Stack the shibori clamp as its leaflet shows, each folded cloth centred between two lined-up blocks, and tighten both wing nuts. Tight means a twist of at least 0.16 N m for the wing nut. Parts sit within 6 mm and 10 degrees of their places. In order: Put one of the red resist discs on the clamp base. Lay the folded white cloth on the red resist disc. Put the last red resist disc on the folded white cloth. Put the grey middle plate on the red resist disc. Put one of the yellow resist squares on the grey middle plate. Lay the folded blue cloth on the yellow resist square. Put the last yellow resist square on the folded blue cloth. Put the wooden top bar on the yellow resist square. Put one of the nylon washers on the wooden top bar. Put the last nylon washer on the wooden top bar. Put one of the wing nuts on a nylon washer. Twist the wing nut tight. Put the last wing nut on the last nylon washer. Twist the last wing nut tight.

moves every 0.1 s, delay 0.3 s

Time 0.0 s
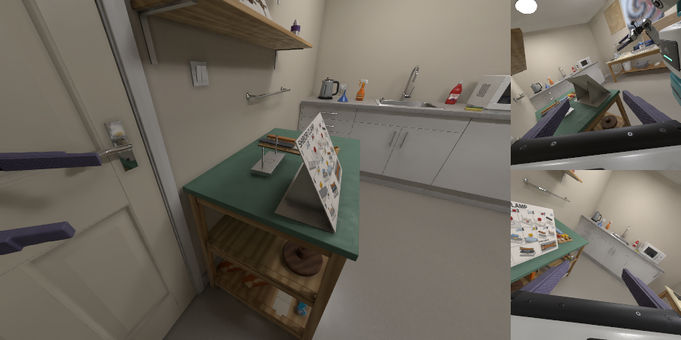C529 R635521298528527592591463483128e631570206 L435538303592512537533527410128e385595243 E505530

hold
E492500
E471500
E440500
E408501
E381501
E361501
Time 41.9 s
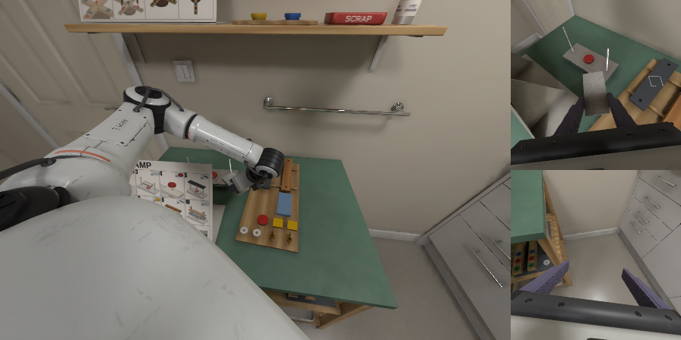C542 R621648231538571560585500447128e538603143 L481619362458580543572500569054e439538342 E542542

L484494510500482500500
L484495511500482500500
L484496512500482501500
L485497513501482501500
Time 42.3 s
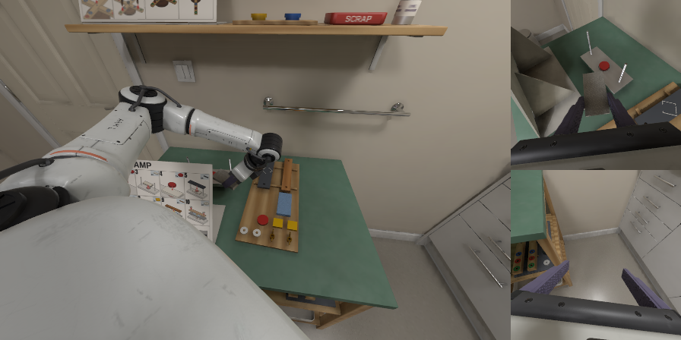C542 R621648231538571560585500447128e538603143 L474616366448580530550500587054e437538342 E542542

L485498514501483500500
L481500520500484500500
L477503528500486500500
L476510537501492500500
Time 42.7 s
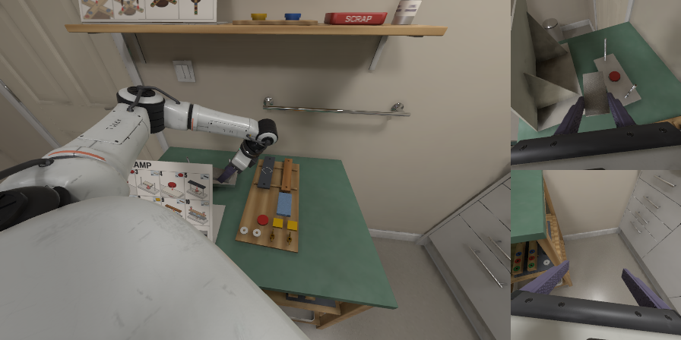C542 R621648231538571560585500447128e538603143 L467615371441579515524500597054e437539342 E542542

L477516541e507505501
L481523539e514509502
L488527534e520514502
L494526523
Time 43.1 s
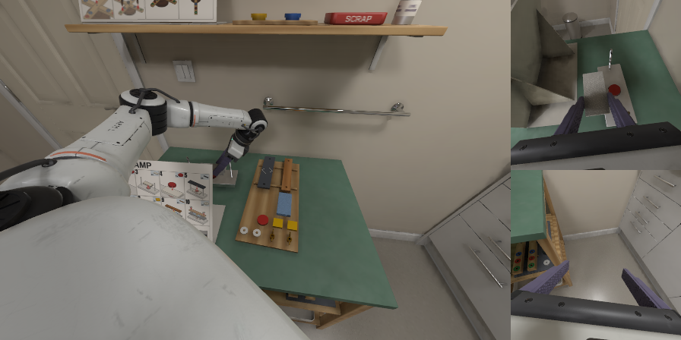C542 R621648231538571560585500447128e538603143 L457618385440580503506500600054e440541342 E542542

L498520512
L500511504
hold
hold
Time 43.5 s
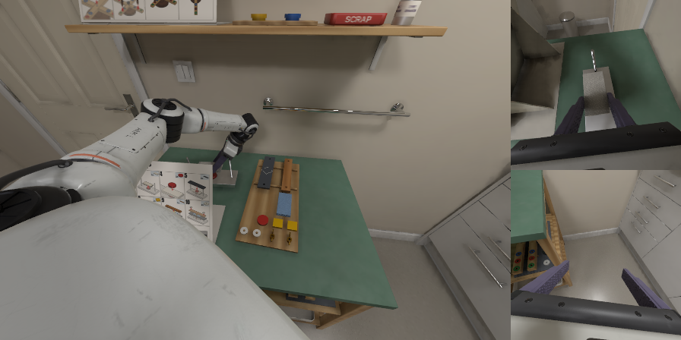C542 R621649231538571560585500447128e538603143 L452629397439579504506500600054e447547342 E542542

L500500500
hold
hold
L500507500499499500500
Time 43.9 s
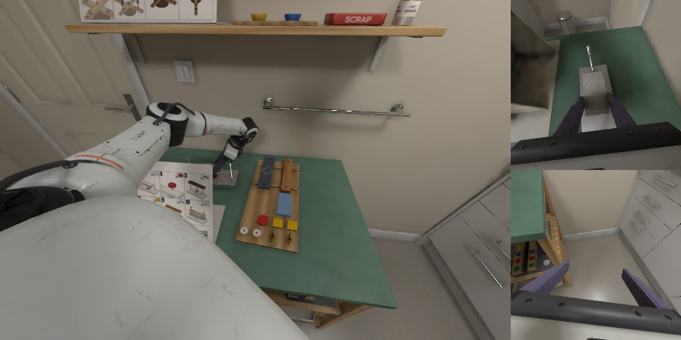C542 R621649231538571560585500447128e538603143 L452630397440580505508499600054e447547342 E542542

L500514500499499499500
L500515501
L501513501
L501510500
L500506500
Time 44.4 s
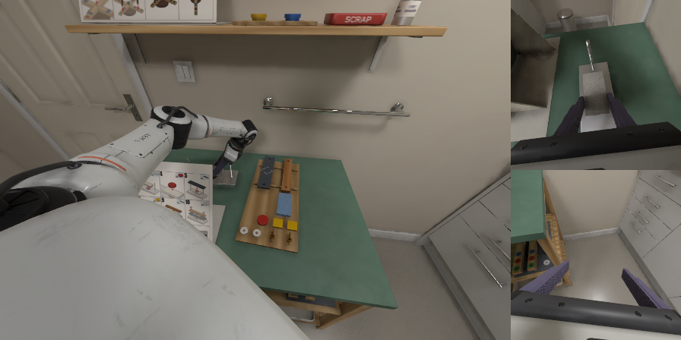C542 R621649231538571560585500447128e538603143 L452635398440580504506500600054e449550342 E542542

L500503500
hold
L500500500499500500500
hold
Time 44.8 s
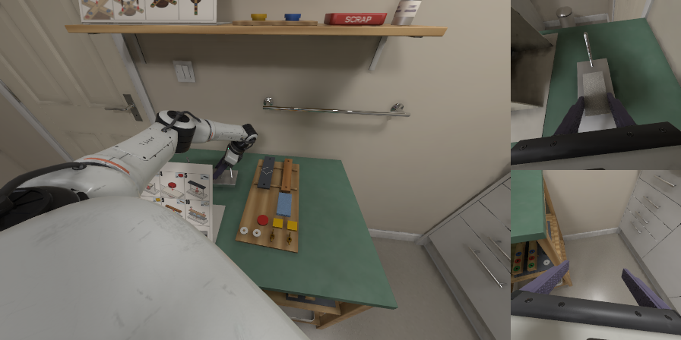C542 R621649231538571560585500447128e538603143 L452638398440580504507500600054e450552342 E542542

hold
L500500500500500500515
hold
hold
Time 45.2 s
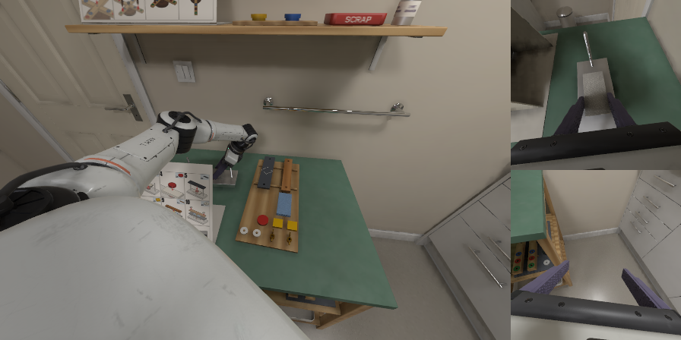C542 R621649231538571560585500447128e538603143 L452638398440580503507501600054e451552342 E542542

hold
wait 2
L505491500500501500500
L512482501500503500486
L523478501500508500500
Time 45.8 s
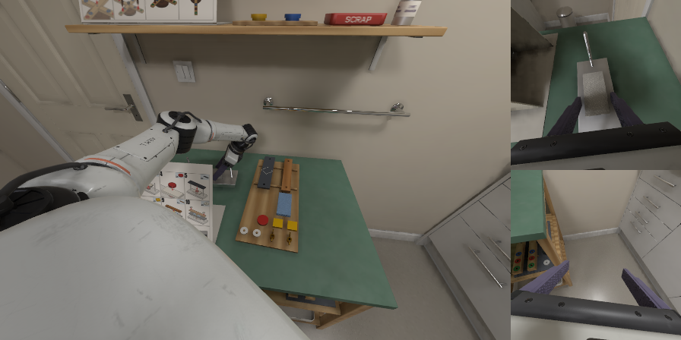C542 R621649231538571560585500447128e538603143 L452638398440580503507501600069e451552342 E542542

L533479499500513500500
L539482496500516500500
L541486493500517500500
L542489489500518500500
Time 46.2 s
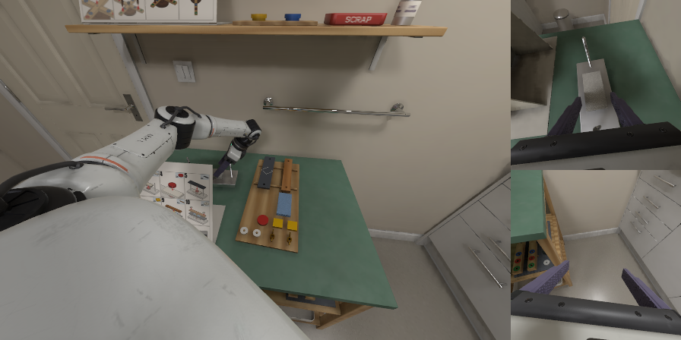C542 R621649231538571560585500447128e538603143 L459631398441580509516501599061e451547342 E542542

L542492486500518500500
L540495481500517500500
L539497476500517500500e510491500
L535499472500517500500e508493500
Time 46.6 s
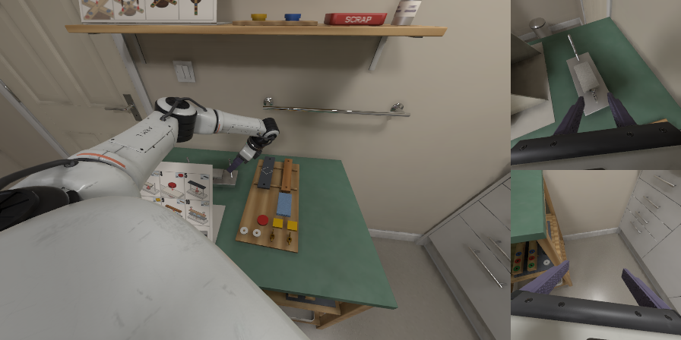C542 R621649231538571560585500447128e538603143 L478625394445580524541500591055e454543343 E542542

L532500469500517500500
L528503465500518500500
L523505462499518500500
L518507460499517500500
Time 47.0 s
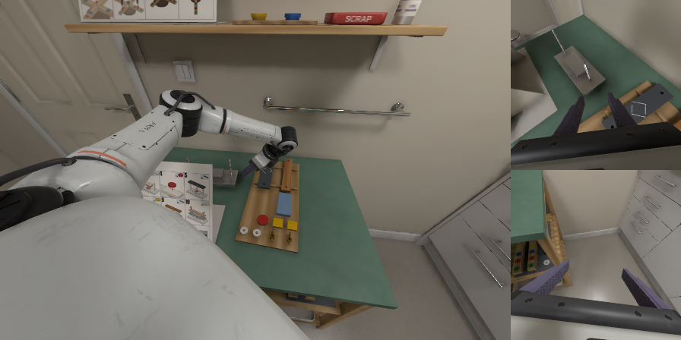C542 R621648231538571560585500447128e538603143 L494623383454580538564500577055e458541343 E542542

L515508458500517500500
L511510457500517500500
L507511457499517500500e506503499
L503512459499516500500
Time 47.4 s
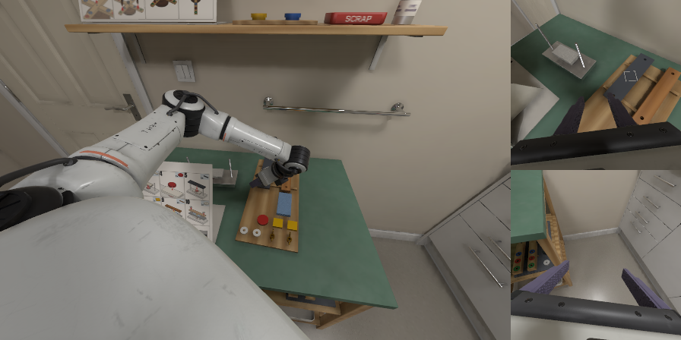C542 R621648231538571560585500447128e538603143 L504625366466580550582500557055e459541342 E542542

L500513464500514500500
L498513474500509500500
L498511484499504500500
L499507492
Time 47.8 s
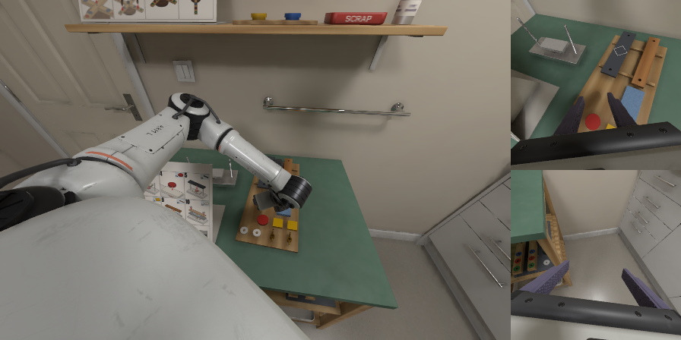C542 R621648231538571560585500447128e538603143 L507630348480580557594500534055e461544342 E542542

hold
hold
hold
hold
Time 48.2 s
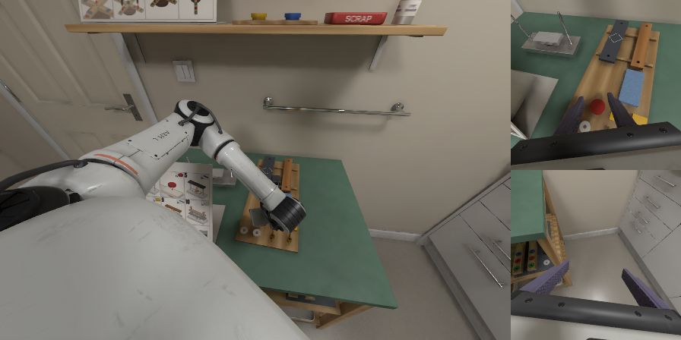C542 R621648231538571560585500447128e538603143 L506634341484580558596500528055e463546342 E542542

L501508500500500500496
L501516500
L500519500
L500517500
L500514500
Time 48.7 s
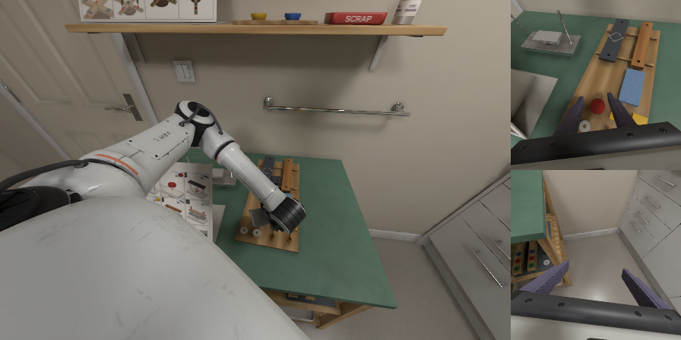C542 R621648231538571560585500447128e538603143 L506636341483580558596500528055e463548341 E542542

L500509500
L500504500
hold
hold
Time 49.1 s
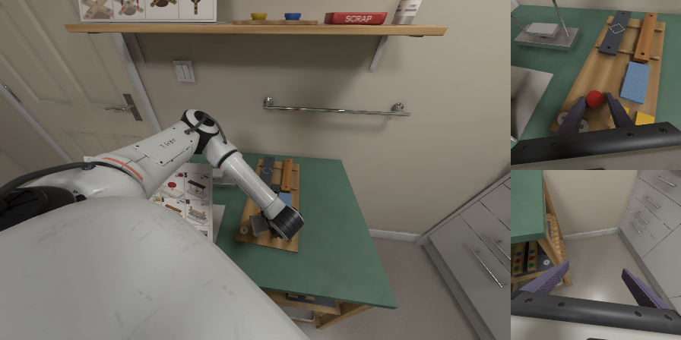C542 R621648231538571560585500447128e538603143 L506643341483580558596500528051e465552340 E542542

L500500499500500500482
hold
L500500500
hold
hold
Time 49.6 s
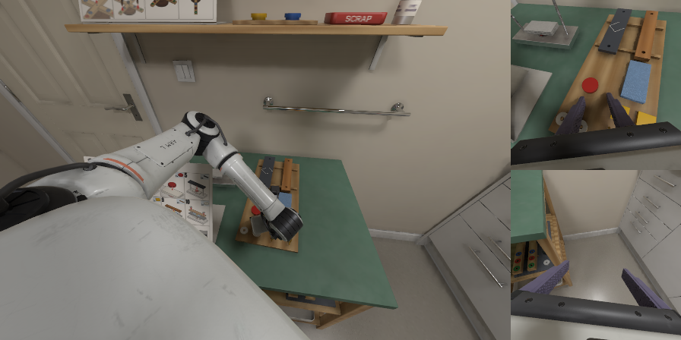C542 R621648231538571560585500447128e538603143 L506644341483580558596500528051e465552340 E542542

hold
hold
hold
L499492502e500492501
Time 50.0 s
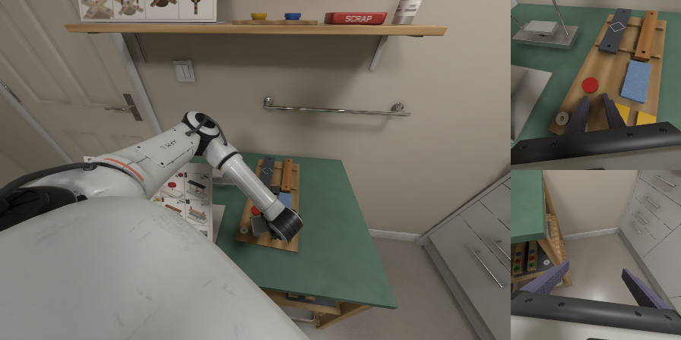C542 R621648231538571560585500447128e538603143 L506644341483580558596500528033e465552340 E542542

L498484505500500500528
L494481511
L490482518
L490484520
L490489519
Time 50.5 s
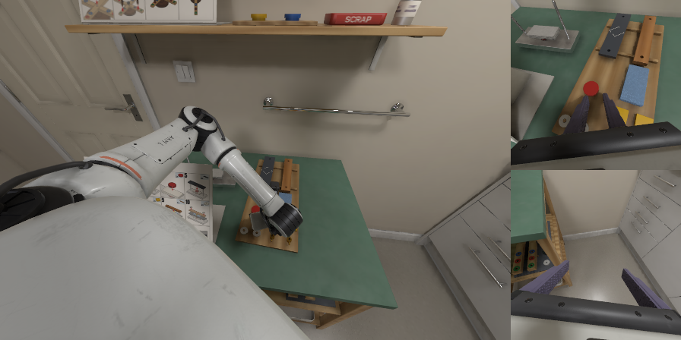C542 R621649231538571560585500447128e538603143 L505639344483580558596500528033e461548342 E542542

L493496514
L496501509
L498502504
hold
